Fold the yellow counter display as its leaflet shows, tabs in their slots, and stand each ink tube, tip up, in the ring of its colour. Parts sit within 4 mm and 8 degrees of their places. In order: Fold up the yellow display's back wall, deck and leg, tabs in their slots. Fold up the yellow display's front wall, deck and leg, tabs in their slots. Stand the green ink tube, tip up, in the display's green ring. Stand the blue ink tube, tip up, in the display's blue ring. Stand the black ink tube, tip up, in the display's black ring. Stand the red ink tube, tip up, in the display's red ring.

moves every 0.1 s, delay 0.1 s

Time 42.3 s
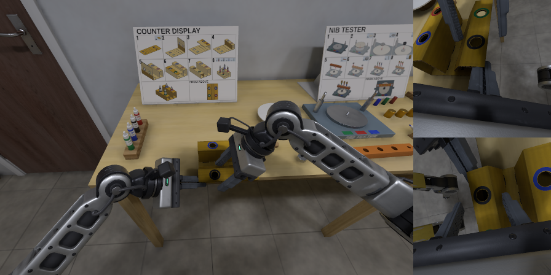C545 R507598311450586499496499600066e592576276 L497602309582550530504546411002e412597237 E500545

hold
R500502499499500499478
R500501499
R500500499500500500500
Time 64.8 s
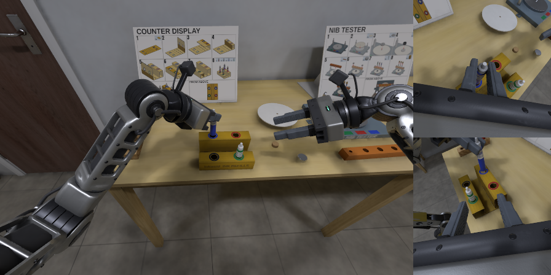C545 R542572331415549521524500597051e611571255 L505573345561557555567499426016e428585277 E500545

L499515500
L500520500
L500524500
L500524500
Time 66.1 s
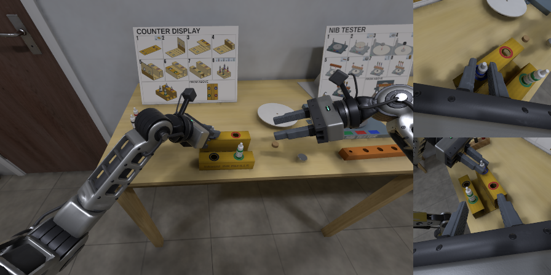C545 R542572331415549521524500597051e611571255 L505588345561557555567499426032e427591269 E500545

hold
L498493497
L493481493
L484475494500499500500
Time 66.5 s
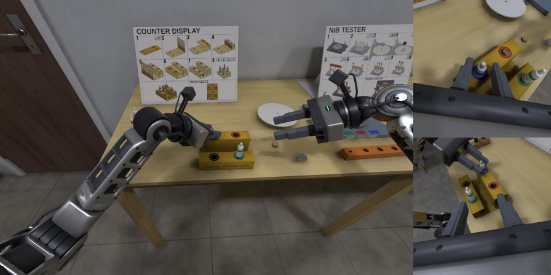C545 R542572331415549521524500597051e611571255 L503584343561557555567499426031e426590270 E500545

L473477498500496500500
L462485501500492500504
L453496505500490500500
L448504507500489500500e476502480
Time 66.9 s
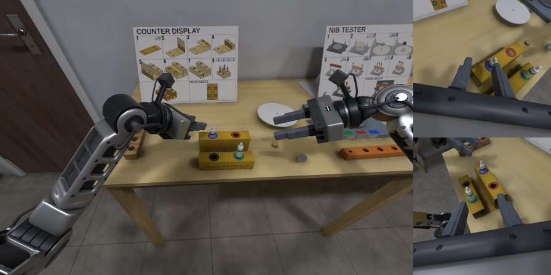C545 R542572331415549521524500597051e611571255 L490577343556557560573500432035e420589269 E500545

L447507507500488500500
L447508507500488500500
L447508507500488500500
L447508507500488500500
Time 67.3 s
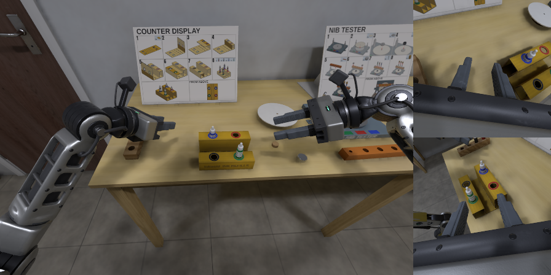C545 R542572331415549521524500597051e611571255 L467580346545557569584499446035e409589260 E500545

L447507507500488501500
L446507507500488501500
L446507506500488500500
L459506505500491500500
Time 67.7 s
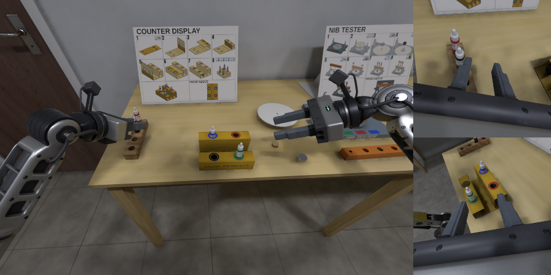C545 R542572331415549521524500597051e611571255 L443584349531557576593500462035e400587251 E500545

L481503502
hold
hold
hold
hold
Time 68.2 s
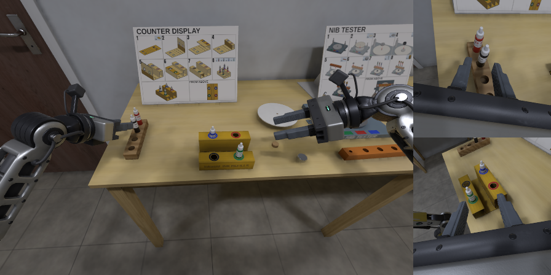C545 R542572331415549521525500597051e611571255 L435585350527557577595500467035e397586247 E500545

hold
L501500501
hold
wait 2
L505509511
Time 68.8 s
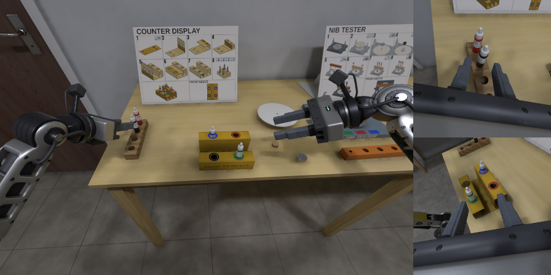C545 R542572331415549521524500597051e611571255 L435585350527557577595500467035e397586247 E500545

L510517522
L509517523
L506511516
L503505508
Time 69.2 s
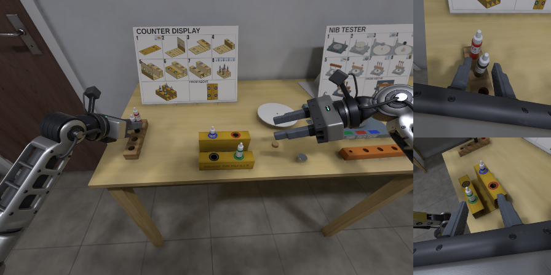C545 R542572331415549521525500597051e611571255 L438591358527558577595500467035e401587252 E500545

hold
L500500500
L500500500500499500464
hold
hold
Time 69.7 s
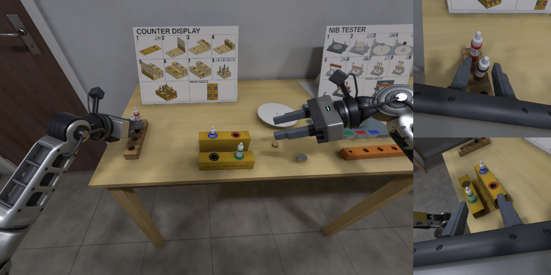C545 R542572331415549521525500597051e611571255 L439592359526557577595500468024e403588254 E500545

hold
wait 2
L500497500
L500489500
L501479499
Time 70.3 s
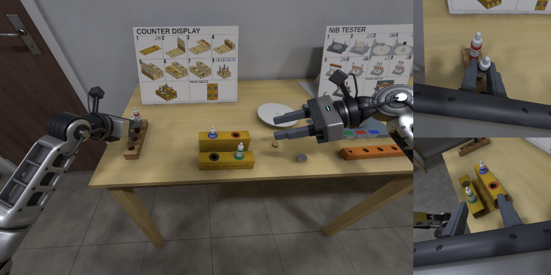C545 R542572331415549521524500597051e611571255 L439590359526557577595500468016e402587254 E500545

L509473498500501500500
L520471494e507498514
L529479484500503500500e509503507
L535489474500506500500
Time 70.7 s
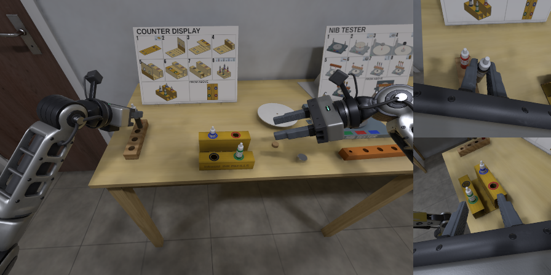C545 R542572331415549521524500597051e611571255 L445579357527557577594500467016e403586258 E500545

L539495467500508500500
L540498464500509500500
L541499463500509500500
L541500464500509500500
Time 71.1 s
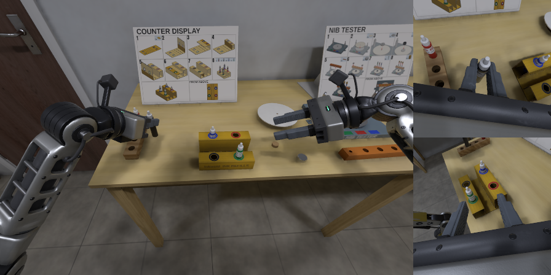C545 R542572331415549521524500597051e611571255 L464577340537557573589500454016e407590256 E500545

L542500468500510499500
L544500474499511500500
L547500483499511500500
L548501491500512500500
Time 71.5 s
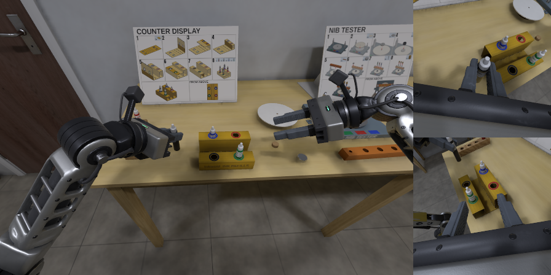C545 R542572331415549521524500597051e611571255 L481577329547557567582500443016e412592257 E500545

L549502496500513500500
L548502499500513499500e528501517
L536506500500510499500
L521510500500506500500
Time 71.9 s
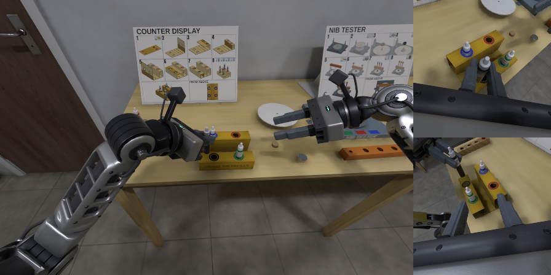C545 R542572331415549521525500597051e611571255 L502578328559557557570500429016e423593264 E500545

L509508500500503500500
L503503500
hold
hold
hold
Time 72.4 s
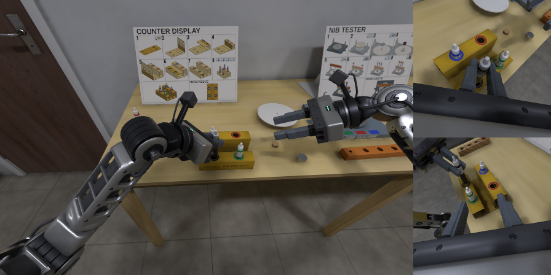C545 R542572331415549521525500597051e611571255 L506581328561557555567500426016e426593265 E500545

hold
L499500500
hold
L499500500
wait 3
L500502499
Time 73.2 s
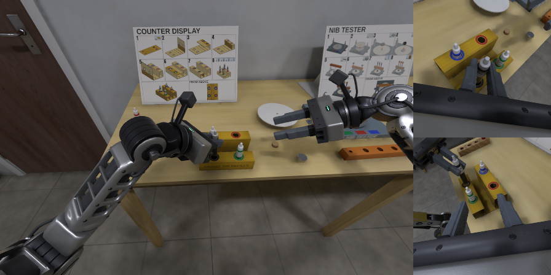C545 R542572331415549521524500597051e611571255 L506581328561557555567500426016e426593265 E500545

L500504498
L500507498
L500508499
L500506500
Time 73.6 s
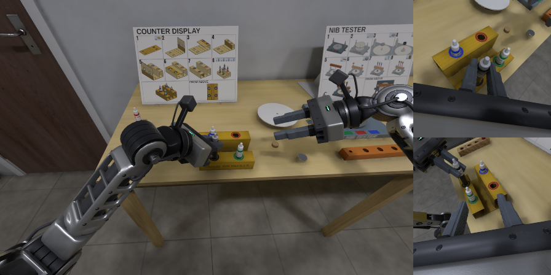C545 R542572331415549521524500597051e611571255 L506583327561557555567500426016e425594263 E500545

hold
hold
hold
L499511500
L499520500
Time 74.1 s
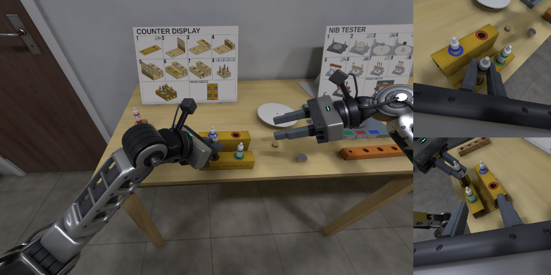C545 R542572331415549521524500597051e611571255 L506584327561557555567500426016e425594262 E500545

L500519500
L500513500
L500506500
hold
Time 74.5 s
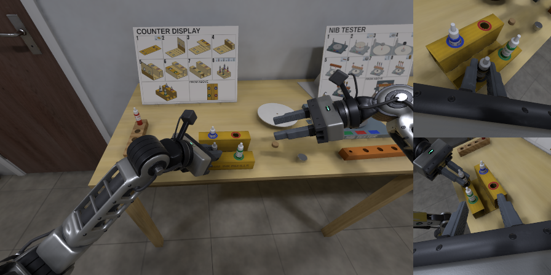C545 R542572331415549521524500597051e611571255 L506591327561557555567500426016e423596258 E500545

hold
L500500500500500500515
hold
hold
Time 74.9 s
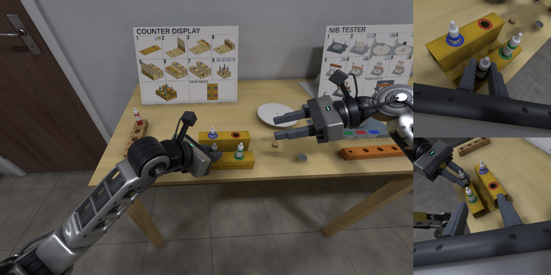C545 R542572331415549521524500597051e611571255 L506592327561557555567500426031e423596258 E500545

hold
L498493498
L494481494
L489471494
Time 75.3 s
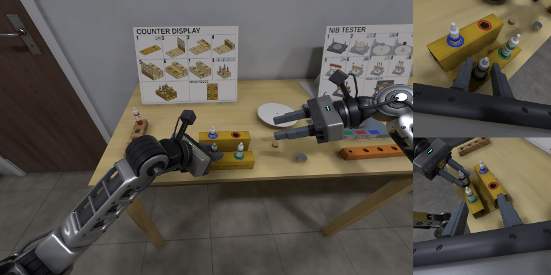C545 R542572331415549521524500597051e611571255 L504588326561557555567500426031e422595259 E500545

L484467499500498500500
L476473508499495501500
L464487518497492502500
L456497525497491502504
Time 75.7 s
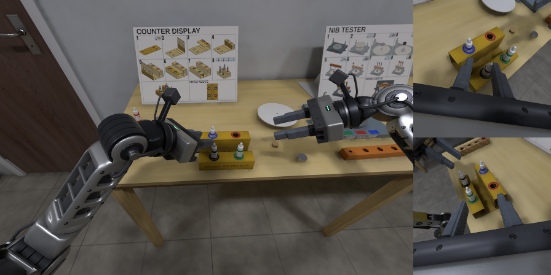C545 R542572331415549521524500597051e611571255 L493577329556559558572499431031e418591264 E500545

L452501527497490502500
L452502527497489502500e483493498
L452502527497489502500e486493498
L452502526497490502500
